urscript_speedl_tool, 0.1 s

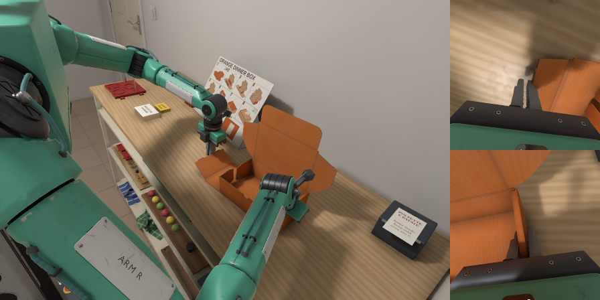R 237 625 569, 41 83 38, 67 0 -74, 13. L -30 617 859, -5 100 6, 68 8 -73, 7. Base. Camera 1474, 3 57 82, 100 -5 0

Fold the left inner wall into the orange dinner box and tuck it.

speedl(in_tool([0.000, 0.000, 0.000, 0.00, 0.00, 0.00]), a=5) # right
rq_move(226) # right
speedl(in_tool([-0.001, 0.092, -0.125, -0.82, 0.02, -0.02]), a=5) # left
rq_move(180) # left
set_base([0.000, 0.000, 0.00])
